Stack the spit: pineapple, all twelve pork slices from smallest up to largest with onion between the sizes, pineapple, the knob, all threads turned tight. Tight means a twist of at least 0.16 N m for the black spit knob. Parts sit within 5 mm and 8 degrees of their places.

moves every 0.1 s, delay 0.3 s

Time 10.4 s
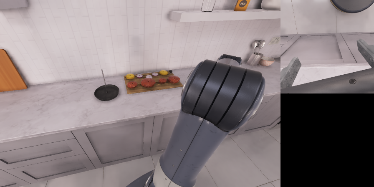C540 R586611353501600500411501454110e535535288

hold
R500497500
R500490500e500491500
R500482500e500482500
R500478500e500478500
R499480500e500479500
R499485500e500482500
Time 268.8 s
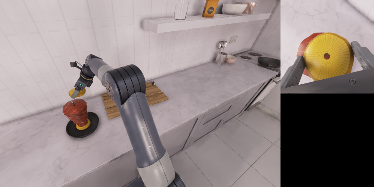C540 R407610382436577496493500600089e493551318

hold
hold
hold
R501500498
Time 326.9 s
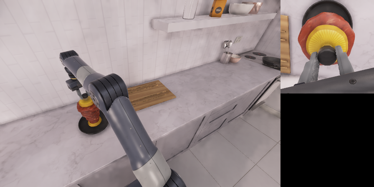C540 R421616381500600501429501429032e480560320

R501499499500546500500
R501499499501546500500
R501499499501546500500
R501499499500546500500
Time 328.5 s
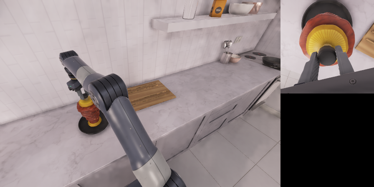C540 R421617381501600501542499591032e479560320

hold
hold
R502499499500477501500
R502499499500454501500
R502498500500445500500
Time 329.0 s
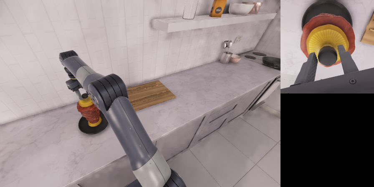C540 R421617381501600501555499583041e479560320

R501499500500444500500
R501499499500445500500
R502499499500446500500
R502499499499445500500
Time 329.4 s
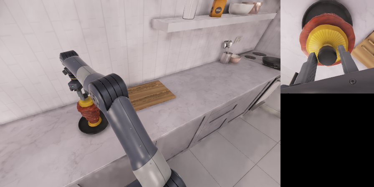C540 R421616381500600501504499600041e480560320

R501499499499446500500
R501499500500444500500
R501499499500445500500
R502499499500444500500
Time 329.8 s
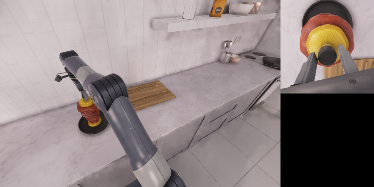C540 R421616381500600501429500570041e480560320

R502499499500445500500
R502499500500445500500
R501499500499444500500
R501499499499444500500
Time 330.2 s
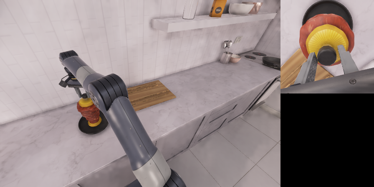C540 R421616381500600501400500494041e479560320

R501499499500446500500
R501499499500445501500
R502499499500444500500
R502499500500445500500
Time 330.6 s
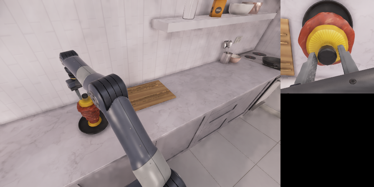C540 R421616381500600501438501422041e479560320

R501499499500445500500
R501499499500446500500
R501499499500444500500
R502499500500444500500
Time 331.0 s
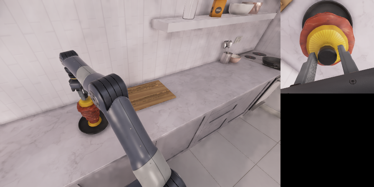C540 R421616381500600501516501401041e480560320

R502499500500445500500
R502499499499444500500
R501499499499444500500
R501499499500446500500
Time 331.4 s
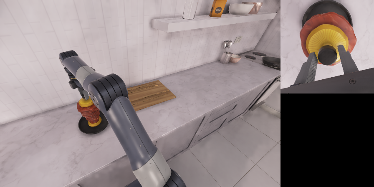C540 R421616381500600501584500445041e480560320

R501499499500450501500
R502499499500468501500
R502499500
hold
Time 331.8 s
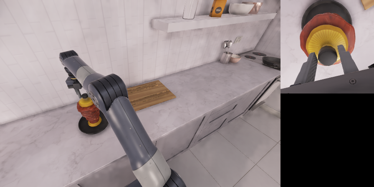C540 R421616381501600501597499526041e479560320

R501499499500500500500
hold
R501499499500500500487
hold
